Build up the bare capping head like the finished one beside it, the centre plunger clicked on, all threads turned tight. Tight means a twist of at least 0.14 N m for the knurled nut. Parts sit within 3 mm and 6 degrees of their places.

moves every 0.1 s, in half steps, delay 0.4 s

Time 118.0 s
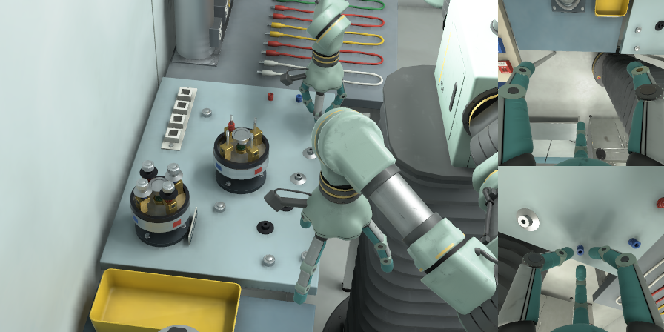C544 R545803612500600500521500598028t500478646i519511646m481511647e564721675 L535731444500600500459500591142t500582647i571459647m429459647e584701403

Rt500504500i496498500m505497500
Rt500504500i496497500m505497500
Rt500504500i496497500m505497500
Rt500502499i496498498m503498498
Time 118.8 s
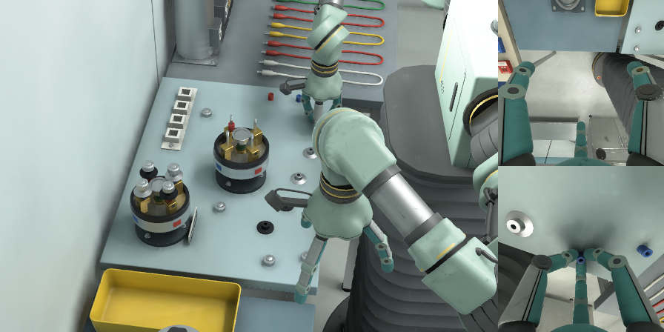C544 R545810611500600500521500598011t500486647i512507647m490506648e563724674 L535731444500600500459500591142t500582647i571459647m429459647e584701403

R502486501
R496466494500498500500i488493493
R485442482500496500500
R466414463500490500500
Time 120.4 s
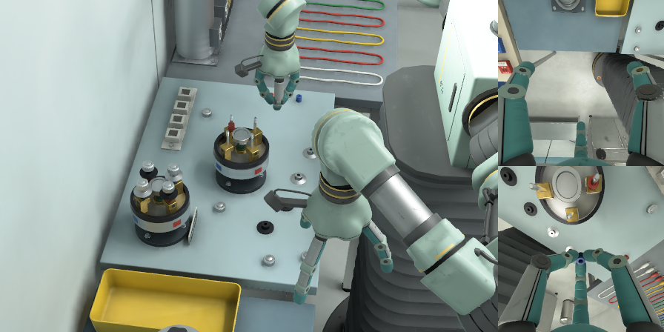C544 R516771583500600501495499600008t500487646i511506646m490505646e539700650 L535731443500600500459500591142t500582647i571459647m429459647e584701403

R497520497
R500514500499500502500
hold
hold
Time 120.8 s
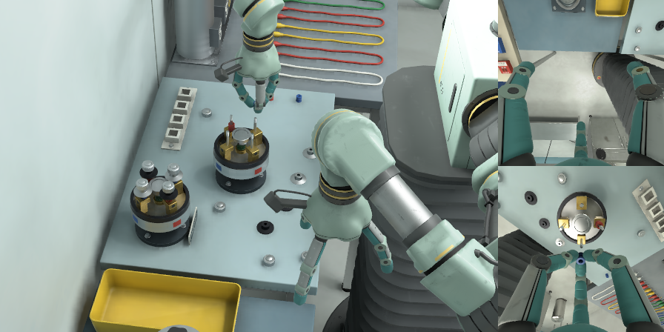C544 R507766573501600500486500599008t500487646i511506646m490505646e533696639 L535731443500600500459500591142t500582647i571459647m429459647e584701403

hold
R503498503
hold
hold
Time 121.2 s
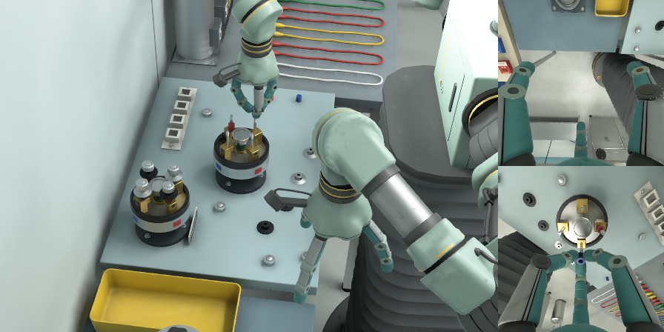C544 R507769573501600500486500599008t500487646i511506646m490505646e532698638 L535731444500600500459500591142t500582647i571459647m429459647e584701403

R504504506
R504512508
R504516508
R503514505
R503512503
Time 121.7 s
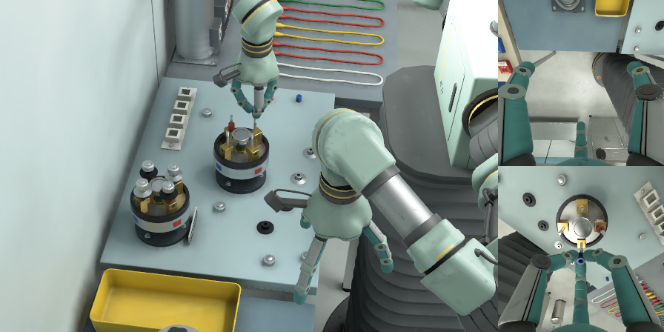C544 R507769573500600500486500599008t500487646i511506646m490505646e532698638 L535731443500600500459500591142t500582647i571459647m429459647e584701403

R504512501
R504510501
hold
hold
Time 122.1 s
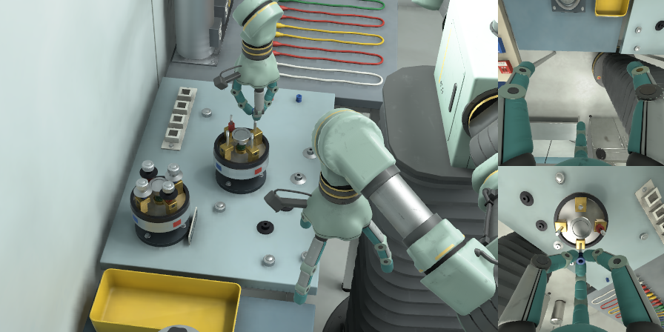C544 R507771574500600500486500599008t500487646i511506646m490505646e532699638 L535731443500600500459500591142t500582647i571459647m429459647e584701403

hold
hold
hold
hold
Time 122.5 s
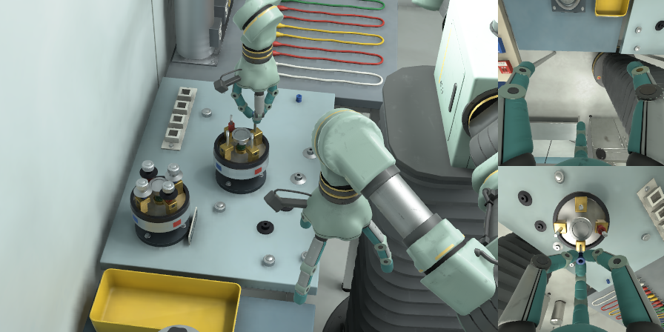C544 R507773574500600500486500599008t500487646i511506646m490505646e532700638 L535731443500600500459500591142t500582647i571459647m429459647e584701403

R503496503
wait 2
R503514503
R501530503
R503544503
R501546503
R501536503
R501522503
hold
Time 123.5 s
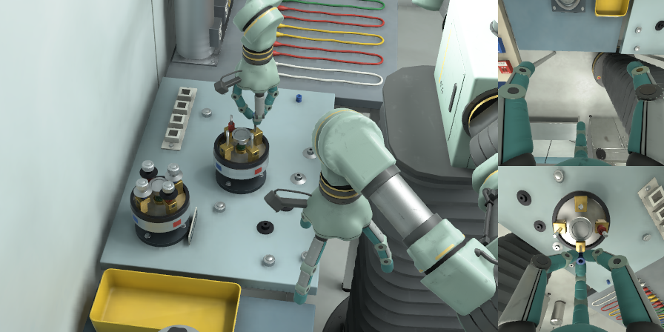C544 R507775574500600500486500599008t500487646i511506646m490505646e532701639 L535731443500600500459500591142t500582647i571459647m429459647e584701403

R504502501
hold
hold
hold
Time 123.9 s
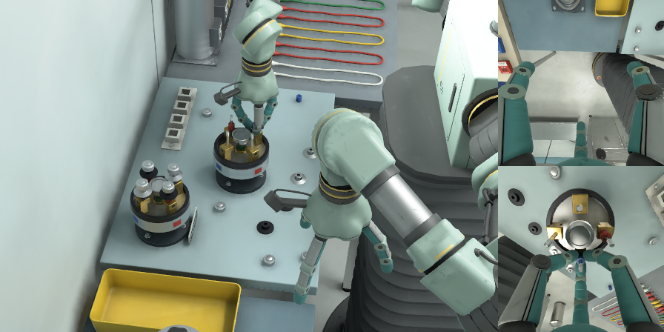C544 R507781574500600500486500599008t500487646i511506646m490505646e531706638 L535731443500600500459500591142t500582647i571459647m429459647e584701403

Rt500507497i491494495m510495495
R501492503t500503499i497498499m503498499
R503472503t500499500i501500500m499500500
R503450503t500498500i502501500m498501500
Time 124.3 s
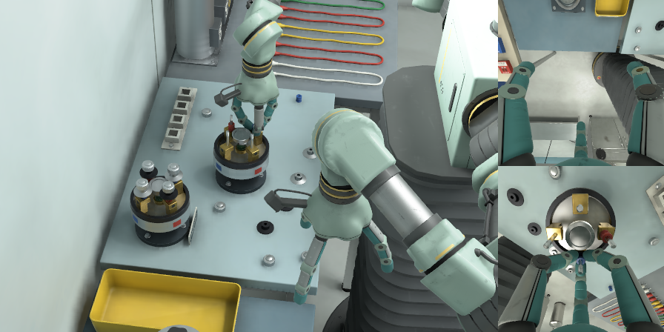C544 R507782574500600500486500599008t500487646i511506646m490505646e531706638 L535731443500600500459500591142t500582647i571459647m429459647e584701403

R503428509t500497499i503502499m497502499
R505424523500498500500t500496500i503502500m497502500
R512446559500496500500t500493500i506504500m493505500
R517480594500492500500t500495501
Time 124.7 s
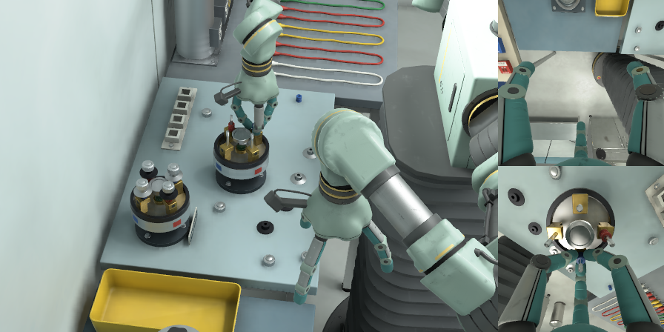C544 R507780574500600500486500599011t500485646i512506647m489506647e531705638 L535731443500600500459500591142t500582647i571459647m429459647e584701403

R523518626500490500500m495503500
R523544639500488500500
R526562642500488500500
R525572639500488500500
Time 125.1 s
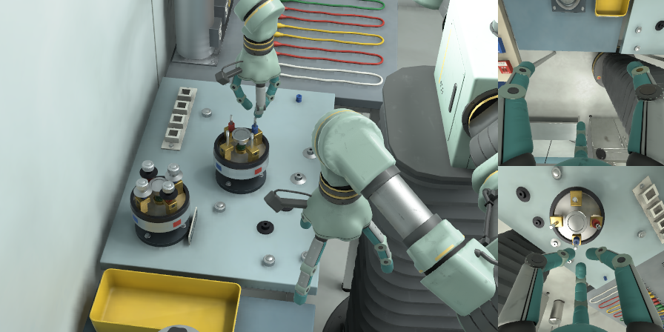C544 R508770579500600500485500599022t500480646i517509646m484509646e534698641 L535731443500600500459500591142t500582647i571459647m429459647e584701403

R524576635500490500500
R523580632500490500500
R524582628502490501500
R522580622502490501500
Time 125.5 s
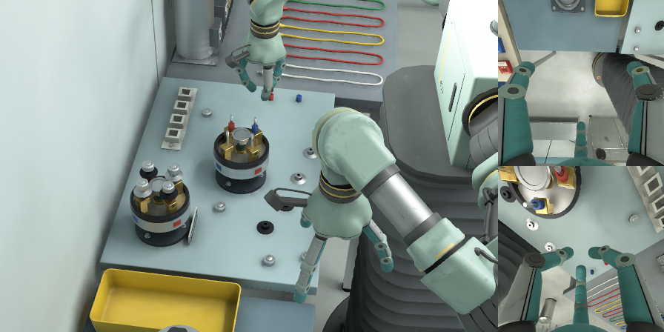C544 R511775598500600500479500598028t500478647i519511646m481511646e545701658 L535731444500600500459500591142t500582647i571459647m429459647e584701403

R520572604502490501500
R515562581
R510550552500496500500
R506538527
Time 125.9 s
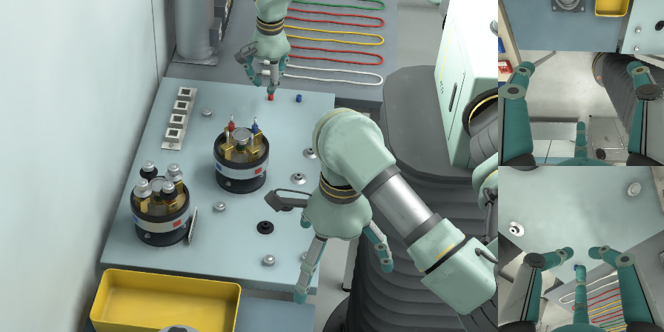C544 R515790622500600500473501596028t500478647i519511646m481511646e558708671 L535731444500600500459500591142t500582647i571459647m429459647e584701403

R503526509
R503516503
R503508499
hold
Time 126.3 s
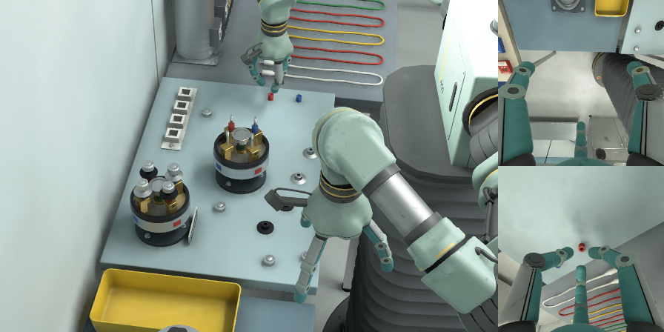C544 R517800634500600500469500595028t500478647i519511646m481511646e566714677 L535731444500600500459500591142t500582647i571459647m429459647e584701403

hold
R502498501
hold
R502498501
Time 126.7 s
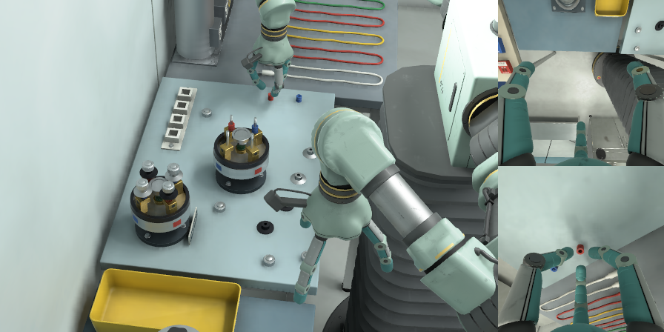C544 R517804635500600500469500595028t500478647i519511646m481511646e566716677 L535731444500600500459500591142t500582647i571459647m429459647e584701403

hold
hold
R503498499
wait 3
R501516496t500505500i497499500m503498500
R500532494i496498500m504498500
R500538494t500505500
R499528496t500505500i496498500m504498500
R500514500t500505500i496498500m504498500
Rt500505500i496498500m504498500
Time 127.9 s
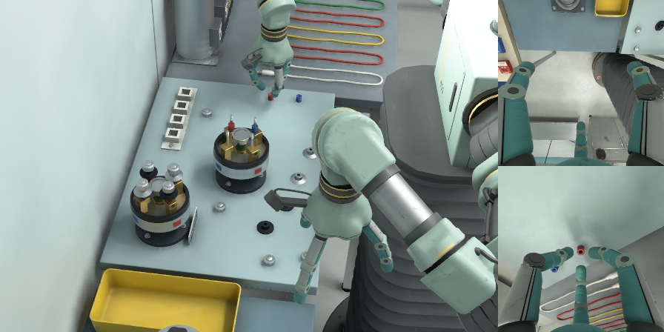C544 R517804635500600500469500595027t500479647i519511646m481511646e566716677 L535731444500600500459500591142t500582647i571459647m429459647e584701403

Rt500505500i496498500m504498500
Rt500505500i496497500m504497500
Rt500503498i497498498m503498498
Rt500506496i492495495m508495495
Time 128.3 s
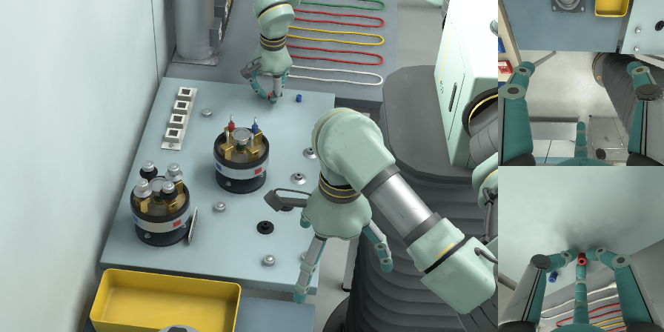C544 R517810634501600500469500595015t500486647i514508646m486508647e564719675 L535731444500600500459500591142t500582647i571459647m429459647e584701403

Rt500510494i487492492m513492492
Ri487492492m513492492
R502492501t500510495
R504486499
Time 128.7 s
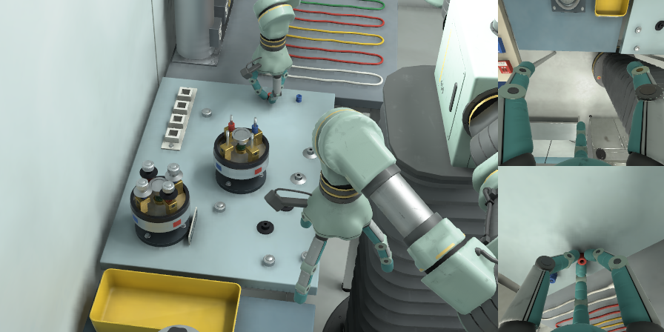C544 R517810634500600500469500595010t500489648i512507647m488507647e564719675 L535731444500600500459500591142t500582647i571459647m429459647e584701403

R503466492500498500500i488493493e496476501
R499438478500496500500
R491410451500492500500
R488394416500488500500
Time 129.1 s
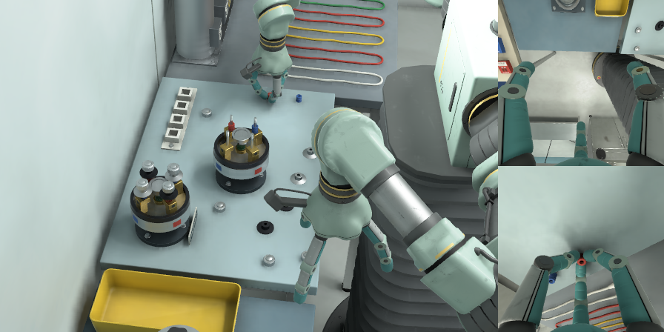C544 R517810634500600500469500595008t500489646i511507646m489506646e564719675 L535731444500600500459500591142t500582647i571459647m429459647e584701403

R484390385500484500500
R482394365500482500500
R481402356500482500500
R480410354500480500500
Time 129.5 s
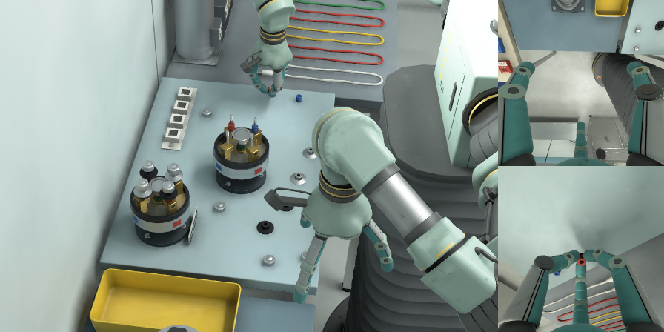C544 R516802631500600500468500595008t500489646i511507646m489506646e564714675 L535731444500600500459500591142t500582647i571459647m429459647e584701403

R481416350500480500500
R480422348500478500500
R478428345500478500500
R478434345498478499500
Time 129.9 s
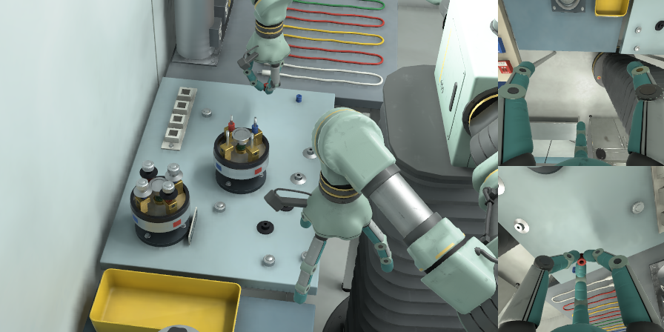C544 R513785612500600500459500591008t500489646i511507646m489506646e553706666 L535731444500600500459500591142t500582647i571459647m429459647e584701403

R480444352498480499500
R483458370498482499500
R489482401500486500500
R493504439
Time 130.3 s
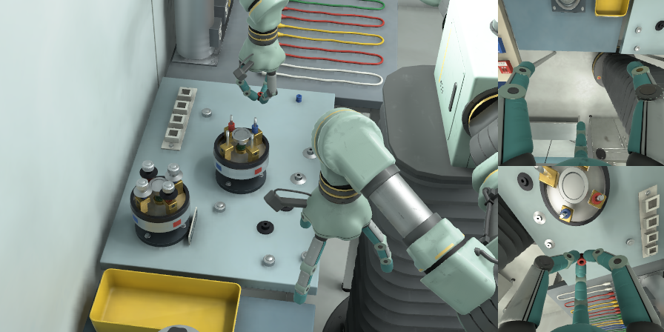C544 R510774590500600501450500587008t500489646i511507646m489506646e539698649 L535731444500600500459500591142t500582647i571459647m429459647e584701403

R498518470
R499520491
R502514501497500501500
hold
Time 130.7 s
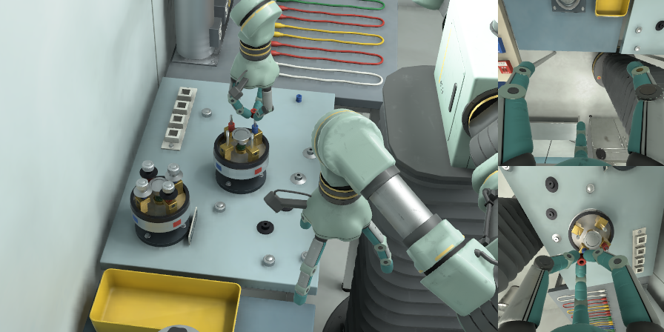C544 R506765564501600501440500580008t500489646i511507646m489506646e530693629 L535731443500600500459500591142t500582647i571459647m429459647e584701403

R504502501
hold
hold
hold
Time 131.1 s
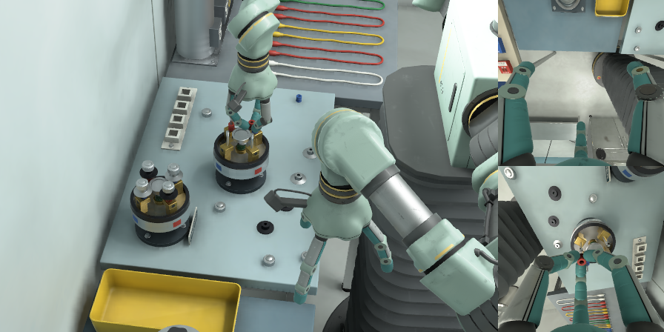C544 R505768560501600501439500579008t500489646i511507646m489506646e528695626 L535731444500600500459500591142t500582647i571459647m429459647e584701403

hold
Rm513494493
R503498505
hold
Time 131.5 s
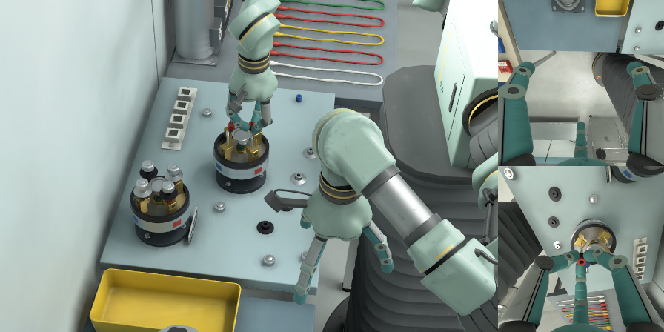C544 R505769560500600500439500579008t500489646i511507646m489506646e528696626 L535731443500600500459500591142t500582647i571459647m429459647e584701403

hold
hold
hold
R503504503
R506512502
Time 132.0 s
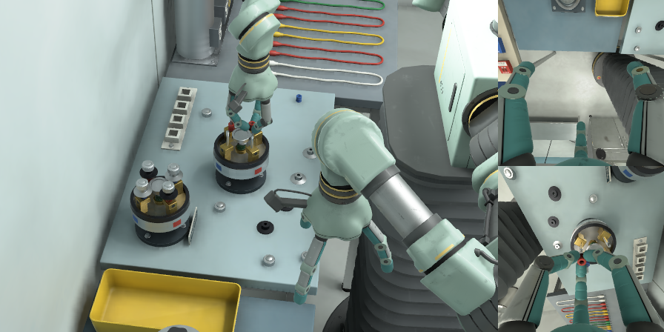C544 R505769561500600500439500579008t500489646i511507646m489507646e528696626 L535731443500600500459500591142t500582647i571459647m429459647e584701403

R506516502
R504516501
R501512503
R501512503
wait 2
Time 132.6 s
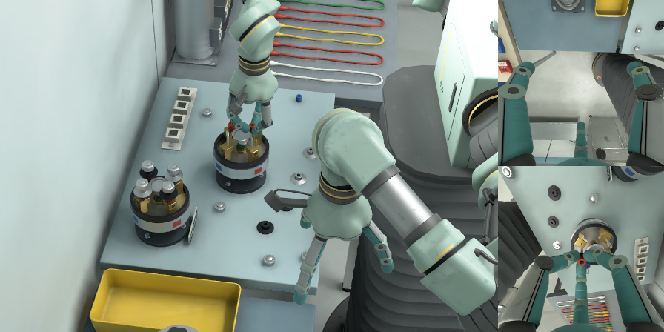C544 R506770561500600500439500579008t500489646i511507646m489507646e528697626 L535731443500600500459500591142t500582647i571459647m429459647e584701403

hold
hold
R504514501
R504530501
